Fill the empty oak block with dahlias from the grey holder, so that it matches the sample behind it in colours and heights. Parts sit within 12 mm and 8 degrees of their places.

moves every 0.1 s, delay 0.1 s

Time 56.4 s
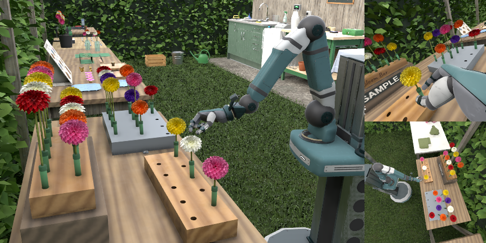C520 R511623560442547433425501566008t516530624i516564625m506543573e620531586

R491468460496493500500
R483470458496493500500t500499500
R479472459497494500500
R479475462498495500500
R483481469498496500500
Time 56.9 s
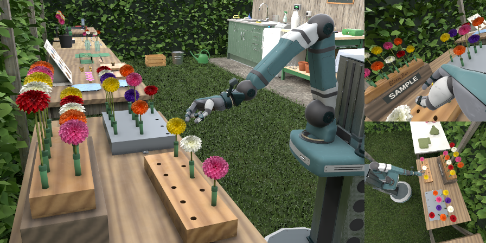C520 R507603539451542424417505556011t515528624i515566626m507543574e625530585

R489487479499497501500
R494493488
hold
hold
R500500500500500500500
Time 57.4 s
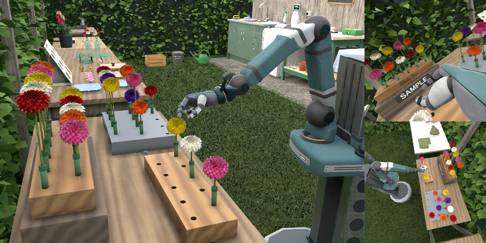C520 R501597528455541421414505551011t515528624i515566626m507543574e621531583

hold
hold
B500500498
B500500491
B500500481
R500500501 B500500470
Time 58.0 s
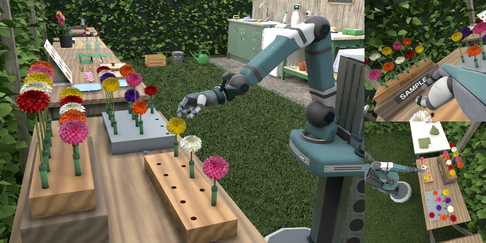C520 R501597530454541421415505552011t515528624i515566626m507543574e621531583

R500500501 B500500461
R500500501 B500500452
B500500444
R500500501 B500500437
B500500432
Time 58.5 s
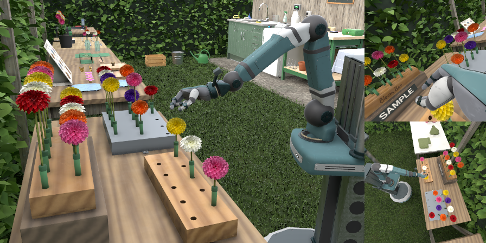C520 R493597555442541429424505565011t515528624i515566626m507543574e620531588

B500500427
R500500501 B500500423
B500500421
B500500420
B500500420
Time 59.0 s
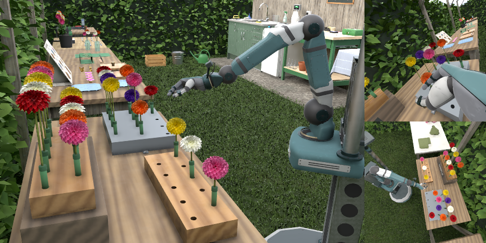C520 R490597601425541448445505583011t515528624i515566626m507543574e621531597

B500500421
B500500424
B500500428
B500500433
B500500440
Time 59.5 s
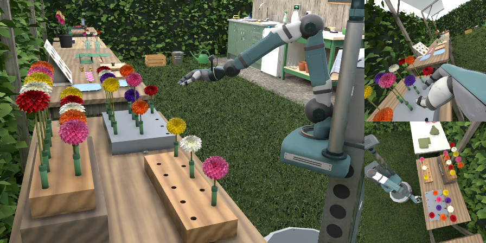C520 R500597647413541472472505596011t515528624i515566626m507543574e625531606

B500500448
R500500500 B500500455
B500500464
R500500500 B500500474
B500500484
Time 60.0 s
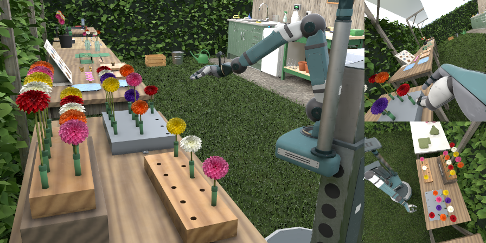C520 R513597675409541489490505599011t515528624i515566626m507543574e628531611

R499499499 B501500493
B507500499
R500500500 B519500501
B533500501
B545500501
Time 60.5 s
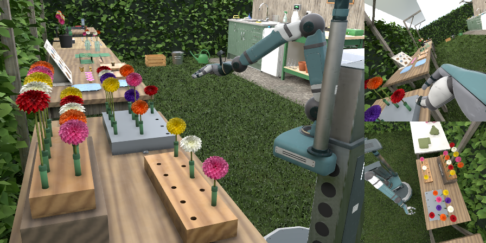C520 R515596680409541492493505600011t515528624i515566626m507543574e627531615

B553500500
B559500500
B562500500
B561500500
B557500500
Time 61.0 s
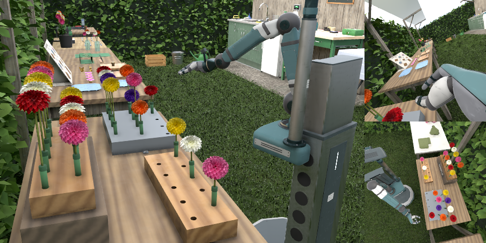C520 R495597704409541491493505600011t515528624i515566626m507543574e608531637

B550500500
B540500500
B527500500
B514500500
B504500506
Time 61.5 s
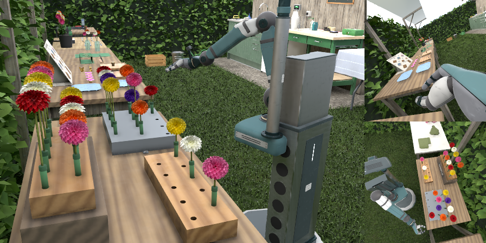C520 R480597723409541491493505600011t515528624i515566626m507543574e593531656

B500500519
R500500499 B499500537
B500500552
R500500499 B500500561
B500500563
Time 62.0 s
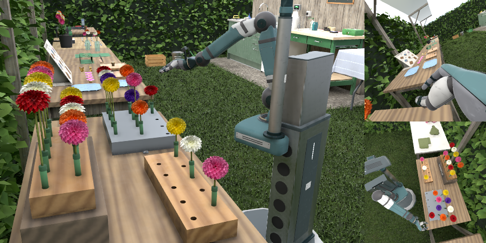C520 R471597710410541482483505598011t515528624i515566626m507543574e590531655

B500500557
B500500546
B500500529
B500500512
R500500502
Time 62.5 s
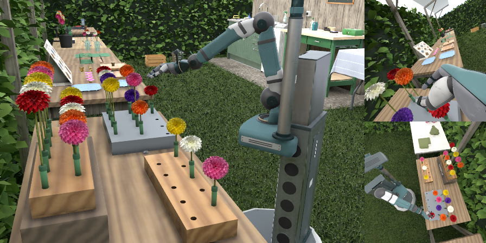C520 R459597681415541466465505593011t515528624i515566626m507543574e587531649

hold
hold
hold
R496501503
R490502507500501500500
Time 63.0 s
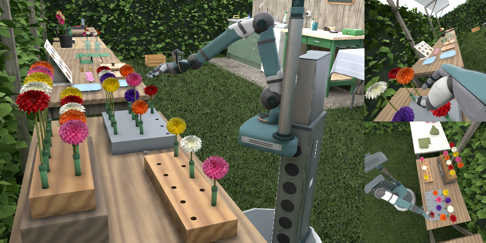C520 R459597681415541466465505593011t515528624i515566626m507543574e587531649

R479505513
R470506518500501500500
R462509519500501500500
R459510516
R464510508
